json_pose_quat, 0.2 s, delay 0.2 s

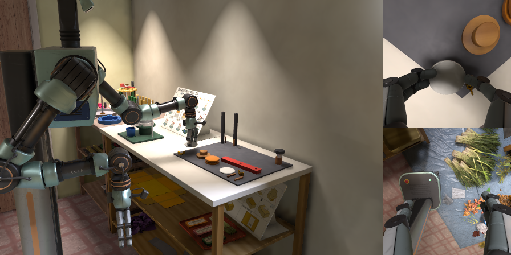R 185 -261 825, 0 -6 -100, 1 -100 6, 126, tips 0 -75 146, 12 74 147, -12 74 147. L 586 399 874, 6 -1 -100, -48 -88 -2, 54, tips 0 39 135, 12 -25 129, -12 -38 133. Base. Camera 158 -1209 1426, 25 93 -27, 97 -25 1
{"right": {"position": [0.185, -0.261, 0.825], "rotation": [0.030, 1.000, 0.005, 0.001], "gripper": 0.126, "thumb": [0.000, -0.075, 0.146], "index": [0.012, 0.074, 0.147], "middle": [-0.012, 0.074, 0.147]}, "left": {"position": [0.586, 0.399, 0.874], "rotation": [0.003, -0.968, 0.250, -0.032], "gripper": 0.054, "thumb": [0.000, 0.039, 0.135], "index": [0.012, -0.025, 0.129], "middle": [-0.012, -0.038, 0.133]}, "base": [0.000, 0.000, 0.000]}

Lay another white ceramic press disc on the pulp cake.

{"left": {"position": [0.553, 0.462, 0.927], "rotation": [-0.002, -0.971, 0.237, -0.032], "gripper": 0.039, "thumb": [0.000, 0.028, 0.131], "middle": [-0.012, -0.024, 0.129]}}
